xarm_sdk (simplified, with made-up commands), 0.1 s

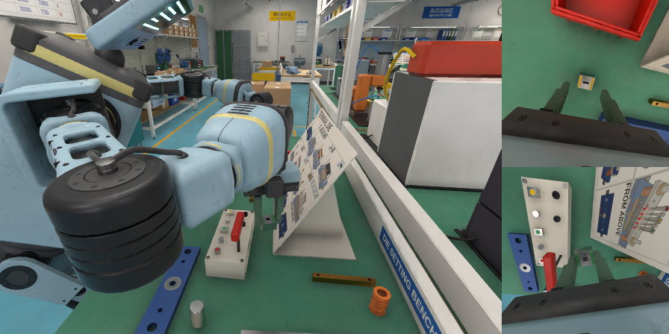R 394 -389 115, 1 0 -100, 98 -20 1, 32. L 606 106 56, 0 -1 -100, -47 -88 1, 58. Base. Camera 178 -802 449, 35 84 -42, 92 -39 0
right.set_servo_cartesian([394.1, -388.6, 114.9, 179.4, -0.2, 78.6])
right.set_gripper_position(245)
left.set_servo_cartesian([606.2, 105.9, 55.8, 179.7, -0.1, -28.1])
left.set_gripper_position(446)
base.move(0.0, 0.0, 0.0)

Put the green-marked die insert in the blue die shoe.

right.set_servo_cartesian([412.7, -339.9, 120.6, 179.5, -0.7, 75.7])
right.set_gripper_position(153)
left.set_servo_cartesian([606.4, 104.7, 51.6, 179.7, -0.3, -28.1])
